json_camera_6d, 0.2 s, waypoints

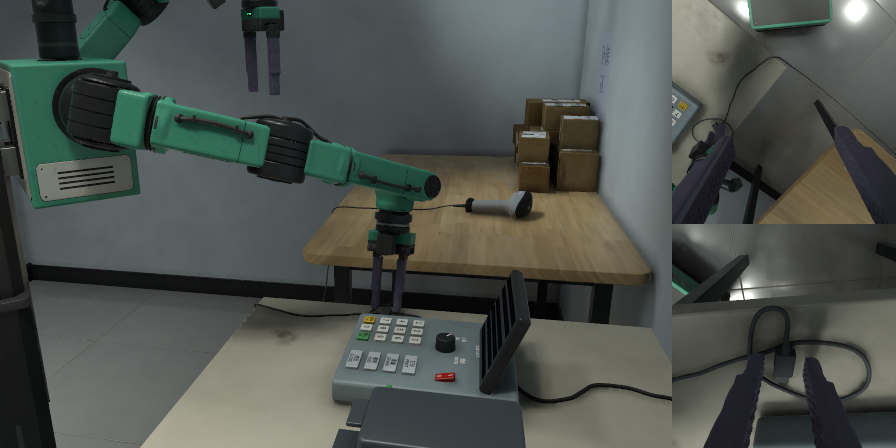R 95 150 1148, -7 99 10, 92 11 -38, 31. L -134 -254 1127, 2 95 30, -53 -24 81, 80. Camera 513, -2 -95 -30
{"right": {"position": [0.095, 0.150, 1.148], "rotation": [0.384, -0.065, 0.921, 0.920, 0.108, -0.377], "gripper": 0.031}, "left": {"position": [-0.134, -0.254, 1.127], "rotation": [-0.846, 0.172, -0.504, -0.533, -0.245, 0.810], "gripper": 0.080}}

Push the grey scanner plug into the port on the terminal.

{"right": {"position": [0.094, 0.161, 1.149], "rotation": [0.389, -0.071, 0.918, 0.918, 0.105, -0.381], "gripper": 0.031}, "left": {"position": [-0.134, -0.254, 1.126], "rotation": [-0.846, 0.173, -0.504, -0.532, -0.244, 0.811], "gripper": 0.080}}
